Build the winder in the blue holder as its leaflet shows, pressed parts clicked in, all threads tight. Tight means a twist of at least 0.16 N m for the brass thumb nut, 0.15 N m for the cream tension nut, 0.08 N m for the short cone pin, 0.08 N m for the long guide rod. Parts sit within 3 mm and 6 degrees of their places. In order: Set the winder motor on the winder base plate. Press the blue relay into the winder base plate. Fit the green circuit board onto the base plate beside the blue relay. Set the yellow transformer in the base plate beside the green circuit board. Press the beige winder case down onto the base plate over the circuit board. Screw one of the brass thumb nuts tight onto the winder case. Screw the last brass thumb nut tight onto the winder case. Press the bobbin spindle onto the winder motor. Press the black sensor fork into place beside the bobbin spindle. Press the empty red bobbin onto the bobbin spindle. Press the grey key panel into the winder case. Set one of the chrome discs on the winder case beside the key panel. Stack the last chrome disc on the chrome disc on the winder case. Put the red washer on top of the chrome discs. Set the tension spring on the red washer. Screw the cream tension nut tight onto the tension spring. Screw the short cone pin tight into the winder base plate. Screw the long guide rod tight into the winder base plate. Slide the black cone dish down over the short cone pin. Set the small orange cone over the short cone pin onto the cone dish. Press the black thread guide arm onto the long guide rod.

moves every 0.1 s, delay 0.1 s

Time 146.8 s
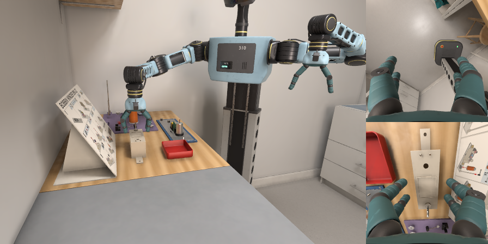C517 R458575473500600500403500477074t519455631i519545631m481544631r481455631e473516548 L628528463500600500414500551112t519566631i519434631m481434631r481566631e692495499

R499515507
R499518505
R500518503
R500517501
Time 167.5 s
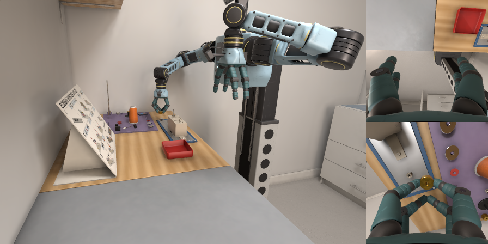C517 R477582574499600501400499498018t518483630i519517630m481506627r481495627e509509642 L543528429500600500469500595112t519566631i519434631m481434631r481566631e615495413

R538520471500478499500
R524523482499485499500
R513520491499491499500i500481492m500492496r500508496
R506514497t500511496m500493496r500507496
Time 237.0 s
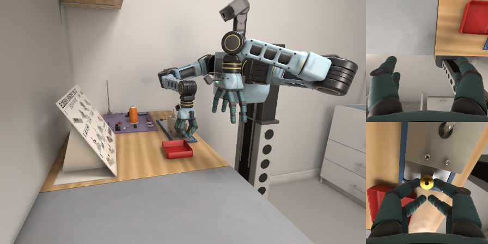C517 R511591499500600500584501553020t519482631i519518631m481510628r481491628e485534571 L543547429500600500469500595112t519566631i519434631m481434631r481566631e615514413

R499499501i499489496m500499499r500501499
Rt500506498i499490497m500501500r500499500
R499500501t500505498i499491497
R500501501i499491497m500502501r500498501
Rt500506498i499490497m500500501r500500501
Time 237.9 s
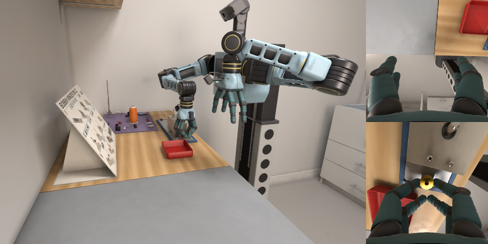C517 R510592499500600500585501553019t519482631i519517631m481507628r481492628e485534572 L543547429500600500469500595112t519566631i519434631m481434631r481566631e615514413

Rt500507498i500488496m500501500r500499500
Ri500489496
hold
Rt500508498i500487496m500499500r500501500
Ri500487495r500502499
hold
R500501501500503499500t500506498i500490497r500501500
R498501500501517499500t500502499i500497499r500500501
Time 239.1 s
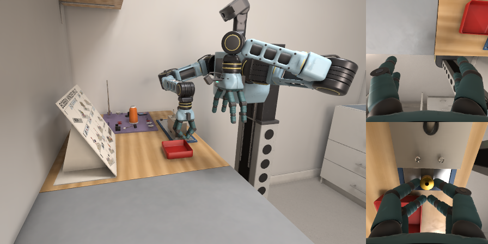C517 R509593499501600501596499527022t519481631i519519631m481508628r481491628e485536571 L543547429500600500469500595112t519566631i519434631m481434631r481566631e615514413

R493500502500548501500t500496500i500504500m500505501r500495501
R498499502500513501500t500495500i500504500
R505499501499472500500t500497500i500504500m500504500
R510499501499440500500i500501500m500507501r500493502
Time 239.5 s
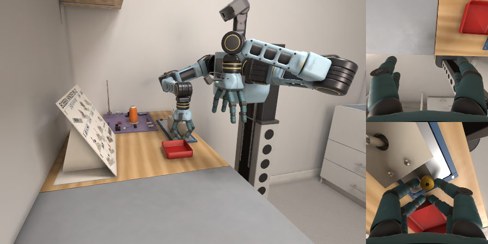C517 R507593499500600501597500476028t519477631i519522631m481511629r481488628e486538572 L543547429500600500469500595112t519566631i519434631m481434631r481566631e615514413

R512499503499427499500t500501500m500508502r500493502
R512500506500423500500i500499500m500508502r500493502
R510499507500430500500t500505500i500494500m500502502r500499502
R504500504500471500500t500508497i500488496m500490497r500510497
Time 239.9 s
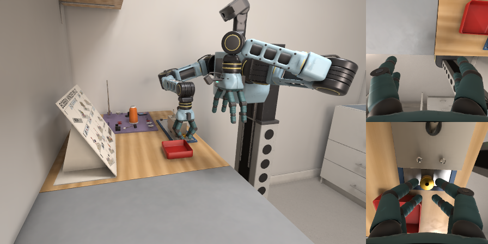C517 R510593499501600500589499546030t519477631i519523631m481519630r481481630e485535572 L543547429500600500469500595112t519566631i519434631m481434631r481566631e615514413

R498499499500518500500t500504500i500496500m500498501r500502501
R493500496500556500500t500508498i500489497m500491497r500509497
R490499496500573500500t500512496i500482493m500486494r500514494
R489500498500577500500
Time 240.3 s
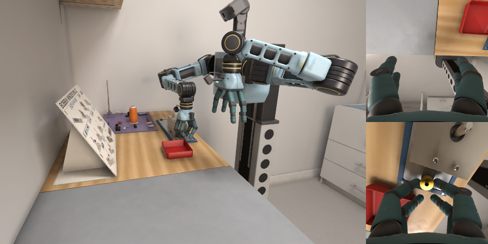C517 R510593499500600501586499552021t519481631i519519631m481515630r481486630e485535571 L543547429500600500469500595112t519566631i519434631m481434631r481566631e615514413

R490500501500570500500t500507498i500489496m500496498r500505498
R496500501500529501500t500502500i500496499m500504502r500497502
R503499501500482501500t500498500i500501500m500507502r500493502
R509499502500444500500t500496500i500503500m500508502r500491502
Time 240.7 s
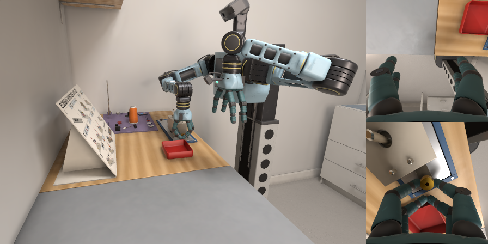C517 R507593499501600500598499479020t519482631i519518631m481508627r481493627e486538572 L543547429500600500469500595112t519566631i519434631m481434631r481566631e615514413

R512499504500427500500t500496500i500504500m500507501r500492501
R511500506500423500500t500497500m500505501r500495501
R510499507499430499500t500501500i500499500m500505502r500496502
R504500504500471500500t500507498i500489497m500494499r500507499
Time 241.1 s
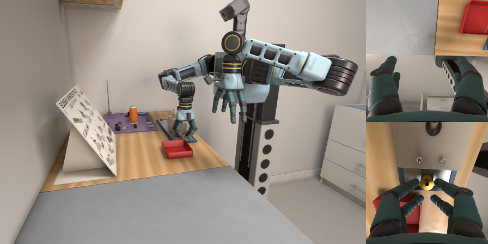C517 R510593499500600501588500547028t519478631i519522631m481516629r481485629e485535571 L543547429500600500469500595112t519566631i519434631m481434631r481566631e615514413

R499499499500519500500t500504500i500496500m500501502r500498502
R493500496500556500500t500509497i500486495m500488496r500512496
R490500496500573500500t500515494i500477489m500480490r500520490
R488500498500577500500i500478490
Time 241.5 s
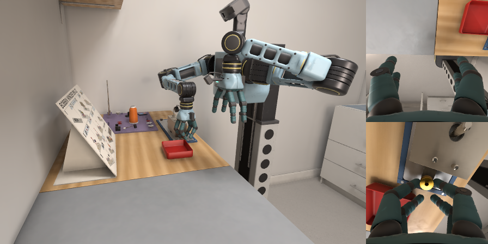C517 R510593499500600501586499551020t519481630i519518630m481514630r481487630e485534571 L543547429500600500469500595112t519566631i519434631m481434631r481566631e615514413

R489499501500570501500t500509497i500485495m500493497r500507497
R496499501500529500500t500502500i500495499m500501501r500499501
R503499501500481500500t500498500i500501500m500505502r500495502
R509499502500444500500t500496501i500503500m500507502r500493502
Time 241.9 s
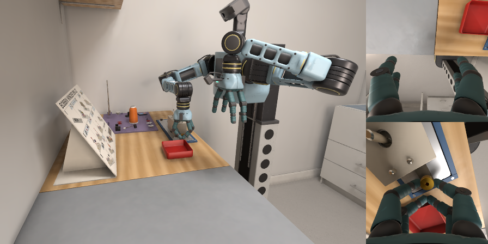C517 R507593499501600500598500479019t519482630i519518631m481507627r481494627e486538572 L543547429500600500469500595112t519566631i519434631m481434631r481566631e615514413

R512500504500427500500t500497500m500506501r500494501
R512500507499423500500t500498500
R510499507499430499500t500503501m500506503r500493503
R504499504500471500500t500505499i500492498m500496500r500503500
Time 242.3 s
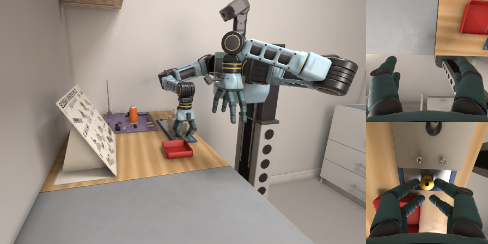C517 R510593499500600501593499537026t519479630i519521631m481513628r481488629e485535571 L543547429500600500469500595112t519566631i519434631m481434631r481566631e615514413

R498499499500519500500t500503500i500497500m500504502r500496502
R493500496500556500500t500507498i500489497m500491497r500510497
R491500496500573500500t500509497i500487496m500489496r500512495
R489500498500577501500i500487496
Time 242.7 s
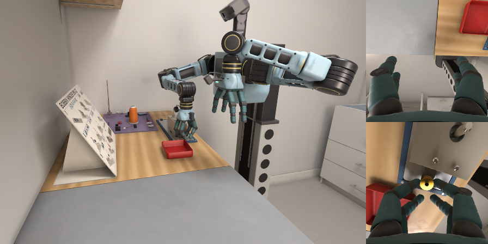C517 R510593499501600500586499552021t519481631i519518630m481514630r481487630e485534571 L543547429500600500469500595112t519566631i519434631m481434631r481566631e615514413

R490500500501570501500t500506498i500491497m500496498r500504498
R496500501500529500500t500502500i500497499m500502501r500498501
R503499501500482500500t500498500i500501500m500505501r500495502
R509499502499444500500t500496500i500503500m500507501r500493502
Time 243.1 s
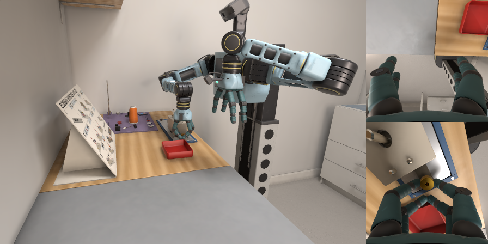C517 R507593499501600501598500479020t519482630i519518630m481507628r481493627e486538572 L543547429500600500469500595112t519566631i519434631m481434631r481566631e615514413

R512499503499427500500t500496500i500504500m500507501r500493501
R512500506500423500500
R510500507500430500500t500503501i500497501m500505503r500494502
R504500504500471500500t500506499i500490498m500494499r500506499
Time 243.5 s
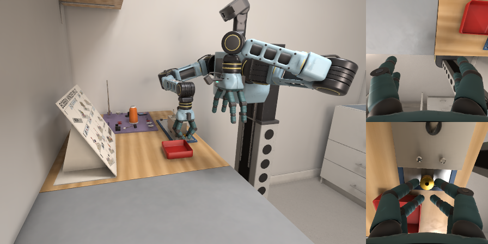C517 R510593499500600500588500547028t519478631i519522631m481514629r481486629e485535571 L543547429500600500469500595112t519566631i519434631m481434631r481566631e615514413

R498499499500518500500t500503500i500497500m500502501r500497501
R493499497500556500500t500506498i500492497m500493498r500507498
R491499496500569500500t500509497i500486495m500489496r500511496
R493500498500553500500i500487495m500489496r500511496
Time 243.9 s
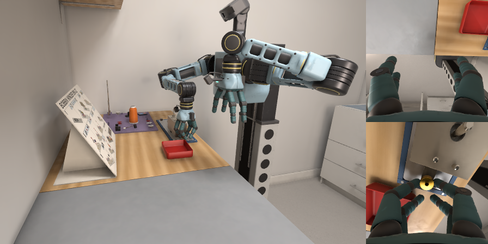C517 R510593499500600501586499552021t519481631i519519631m481514630r481486630e485534571 L543547429500600500469500595112t519566631i519434631m481434631r481566631e615514413

R496500500500530500500i500488497m500494498r500506498
Rt500505499i500492498m500500501r500500501
R500499501t500504499i500494498m500503501r500498501
Rt500503500i500496499m500504502r500496502
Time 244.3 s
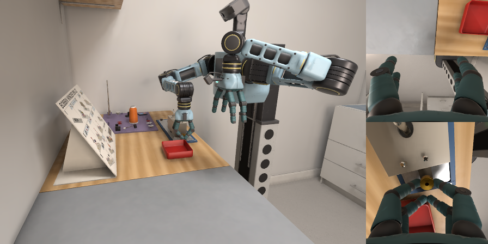C517 R508593499501600501600499508019t519482630i519518631m481507628r481493628e485537572 L543547429500600500469500595112t519566631i519434631m481434631r481566631e615514413

Rt500502499i500497499m500504501r500496501
R498499501500513501500t500501500i500498500m500505502r500495502
R495499501499536501500
R495499501499532501500t500501500i500499500m500501500r500499500
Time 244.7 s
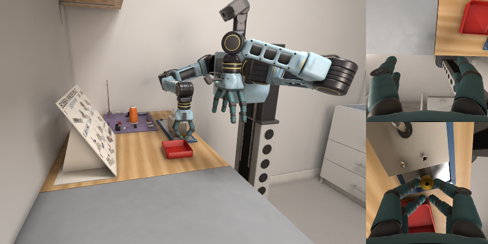C517 R508593499501600501600499505021t518481631i519519631m481511629r481489629e485537572 L543547429500600500469500595112t519566631i519434631m481434631r481566631e615514413

R501499501499498500500t500501500i500499500m500498499r500502499
R507499501500458500500t500498500i500502500m500500499r500500499
R511499502500433500500t500496500i500504500m500503500r500497500
R512500505500425501500t500496500i500504499
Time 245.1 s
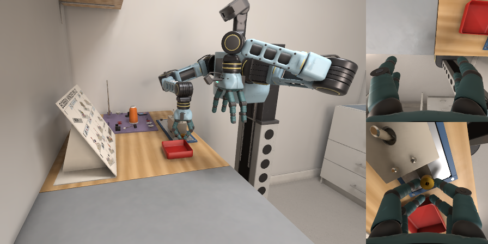C517 R508592498500600500600500496023t518481631i519520631m481512629r481489629e486537572 L543547429500600500469500595112t519566631i519434631m481434631r481566631e615514413

R511500507500423500500t500498500
Rt500503499i500495499m500500501
R501499502500495500500t500511497i500484496m500490497r500510497
R495499498500540500500t500504500i500496500m500503501r500497501
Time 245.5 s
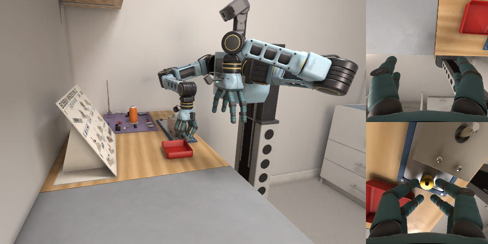C517 R511593500500600500571500570028t518478631i519523631m481515630r481486630e484533571 L543547429500600500469500595112t519566631i519434631m481434631r481566631e615514413

R491499496500567500500t500503500i500495499m500496499r500504500
R490499497500576500500t500506498i500490496m500493497r500507497
R489500499500578500500i500491496m500492497r500507497
R493500500499552500500t500502499i500495498m500499499r500501499
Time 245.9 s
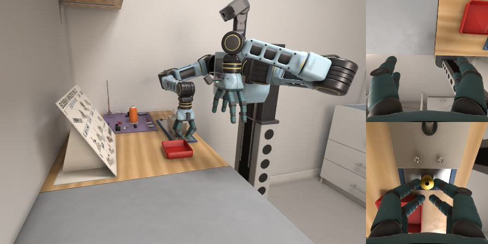C517 R509592499500600500598500522020t518482631i519519630m481510629r481490629e485536572 L543547429500600500469500595112t519566631i519434631m481434631r481566631e615514413

R500499501499505500500t500499500i500501500m500506502r500495502
R507499501500460500500t500497501i500503501m500508502r500493502
R511499502500433501500t500496501i500504501m500508502r500492502
R512500504500424501500
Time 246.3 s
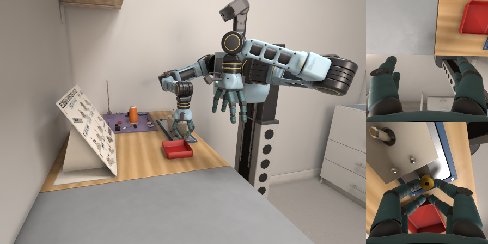C517 R508592499500600500600500495023t518480631i519520630m481511629r481489629e485537572 L543547429500600500469500595112t519566631i519434631m481434631r481566631e615514413

R511500507500422500500i500501500m500506501r500493501
R507500507500448500500t500503499i500496499m500499500r500501500
R501499502500495500500t500511497i500486496m500488496r500512496
R495499498500540500500t500504499i500495499m500497500r500504500
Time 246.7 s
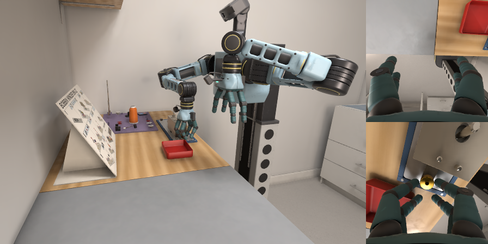C517 R511593500500600500571500570027t518478631i519521631m481517630r481483630e484533571 L543547429500600500469500595112t519566631i519434631m481434631r481566631e615514413

R491499495500567500500t500511496i500484494m500486494r500513494
R489499497500576500500t500515494i500478490m500484492r500516492
R488500499500578500500t500512496i500481493m500488495r500512495
R493499501500552500500t500505498i500491497m500498499r500503499
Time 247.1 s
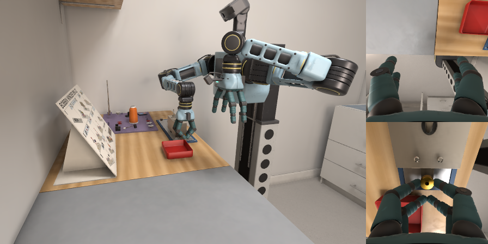C517 R509592499500600500598500522019t518483630i519518630m481506626r481494626e485536571 L543547429500600500469500595112t519566631i519434631m481434631r481566631e615514413

R500499501500505500500t500499500i500501500m500503501r500497501
R507499501499460500500t500497500i500502500m500505501r500495501
R511499502500433500500t500496500i500503500m500506501r500494501
R512500505500424501500
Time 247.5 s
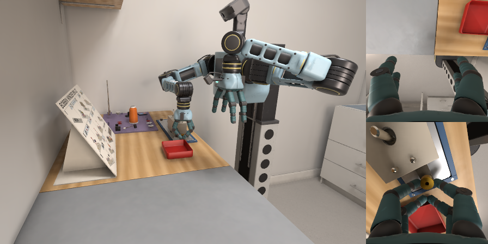C517 R508592498500600500600500496022t518481630i519520630m481508627r481492627e486537572 L543547429500600500469500595112t519566631i519434631m481434631r481566631e615514413

R511500507500422500500
R507500506500448500500t500502501i500501500m500506503r500494503
R501499501500495500500i500501501r500494503
R495499498500540500500t500503501
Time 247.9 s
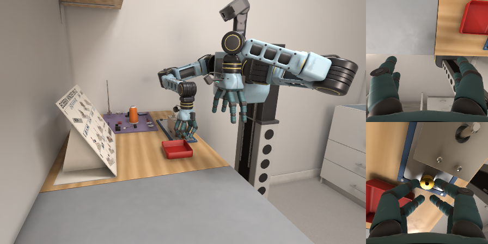C517 R511593500500600500571500570027t518479630i519521630m481514629r481487629e484533571 L543547429500600500469500595112t519566631i519434631m481434631r481566631e615514413

R491499496500567500500t500504499i500493499m500495499r500505499
R490500497499576500500t500513495i500478492m500480492r500520492
R489500499499578500500t501519491i500469485m500470484r500530484
R493500501499552500500t501516493i500474487m500479488r500522488
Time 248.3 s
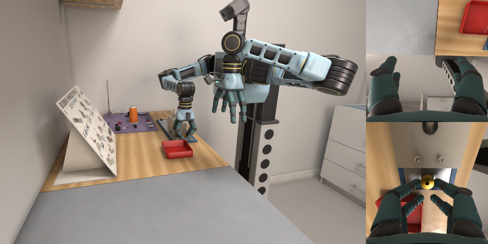C517 R509592499500600500598500522020t518482630i519519631m481511629r481489629e485536571 L543547429500600500469500595112t519566631i519434631m481434631r481566631e615514413

R500499501500505500500t500507498i500486495m500496498r500504498
R507499502500460500500t500498500i500500499m500512503r500488503
R511499503500433500500t500494501i500505501m500518504r500482504
R512499505500424500500i500505501
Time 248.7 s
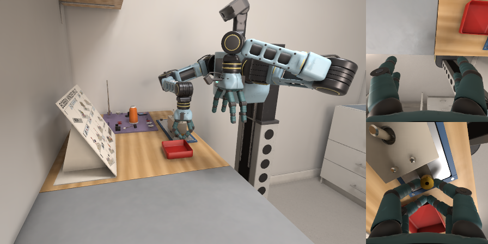C517 R508592498500600500600500496020t519482630i519518630m481507627r481493627e486537572 L543547429500600500469500595112t519566631i519434631m481434631r481566631e615514413

R511499507500422500500t500496501i500505501
R507500506500449501500t500502500i500496500m500497500r500503500
R501500501500495500500t500514496i500479493m500479493r500521493
R495500497500540500500t500505500i500496500m500496500r500504500
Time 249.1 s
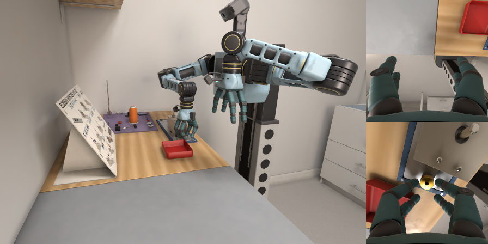C517 R511592500500600500571500570029t519477631i519522631m481522630r481479631e484533572 L543547429500600500469500595112t519566631i519434631m481434631r481566631e615514413

R491499496500567500500t500508497i500487495m500490496r500510496
R491499497500563500500t500516494i500475488m500484492r500516492
R494500499500541500500t500516493i500474487r500518491
Rt500514495i500476490m500489495r500511495
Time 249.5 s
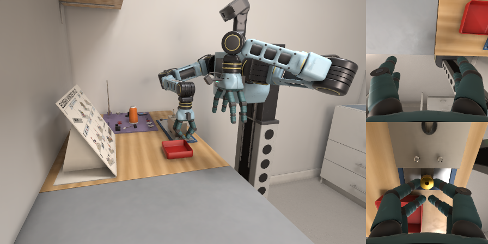C517 R509592499500600500597500524019t519483630i519518630m481507626r481493626e485535571 L543547429500600500469500595112t519566631i519434631m481434631r481566631e615514413

Rt500511496i500481492m500495498r500506498
Rt500509498i500484495m500497500r500503500
Rt500507498i500486495m500500501r500501500
R500499501500504500500t500505499i500490497m500502501r500498501
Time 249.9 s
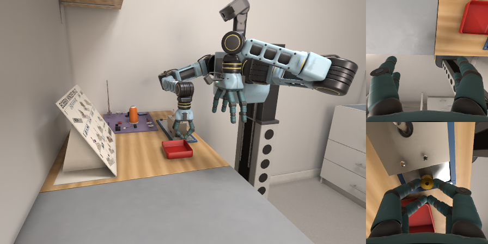C517 R508593498500600500600500508019t519483630i519518631m481507627r481494627e485536572 L543547429500600500469500595112t519566631i519434631m481434631r481566631e615514413

R497499501499525500500t500504499i500492498m500504502r500496502
R494499501499541500500t500502499i500495498
R498500501499519501500t500501500i500498500m500500501r500500499
R504500501500479501500t500499500i500501500m500499499
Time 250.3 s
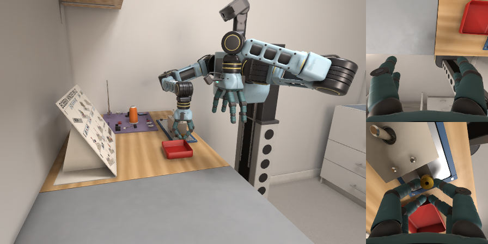C517 R507592498500600499598500481021t519482631i519519631m481510629r481491629e486537572 L543547429500600500469500595112t519566631i519434631m481434631r481566631e615514413

R510500502500443501500t500497500i500503500m500501499r500499499
R512500504501427500500t500496500i500504500m500503499r500497500
R511499506500423500500
R509499507500430500500t500501500i500499500m500507503r500492503
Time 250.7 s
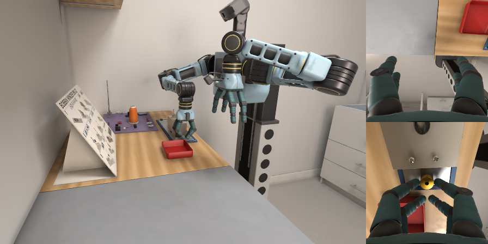C517 R510593499499600500593501537027t519478631i519522631m481511628r481490627e485535571 L543547429500600500469500595112t519566631i519434631m481434631r481566631e615514413

R504499504500471500500t500508498i500487497m500496500r500503500
R498500500500519500500t500504500i500496500m500505503r500494503
R493500496500557500500t500506498i500489496m500492497r500507498
R490500496500573500500t500513495i500478490m500482491r500518492
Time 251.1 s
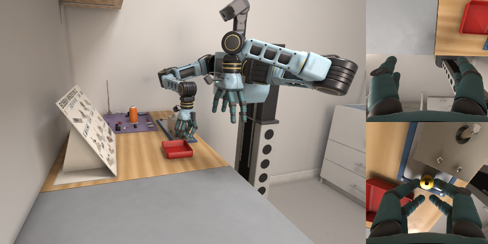C517 R511592499500600500580501560021t519481631i519519631m481513630r481487629e484533572 L543547429500600500469500595112t519566631i519434631m481434631r481566631e615514413

R489499498500577500500t500515493i500476488m500479489r500522489
R490499500500570500500t500509497i500484494m500491496r500510496
R496499500499529500500t500503499i500495498m500500501r500499500
R504499501499481500500t500498501i500502501m500505502r500494502
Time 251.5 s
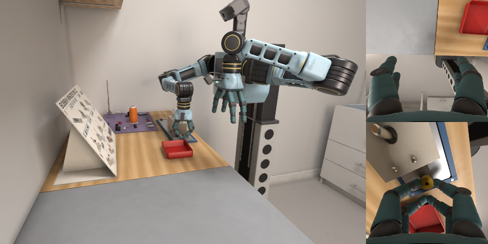C517 R508593499500600500600500490018t519483630i519517630m481506627r481494627e486537572 L543547429500600500469500595112t519566631i519434631m481434631r481566631e615514413

R509499502500444500500t500496500i500504500m500507501r500492501
R512499503500427501500m500507501
R511500506500423501500t500498500
R510500507500430500500t500503501i500497501m500506503r500494503
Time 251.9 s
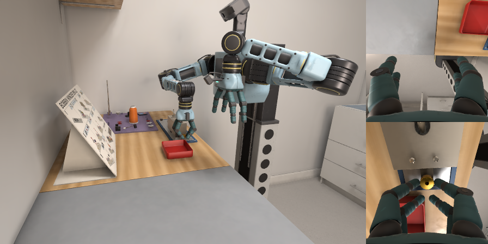C517 R510592499499600499593501537026t519479630i519521631m481512628r481487628e485535572 L543547429500600500469500595112t519566631i519434631m481434631r481566631e615514413

R504499504500471500500t500502501
R498499499500519500500t500503501
R493499496500556500500t500508497i500487495m500488496r500512496
R490500496500573500500t500515494i500476489m500476489r500524489
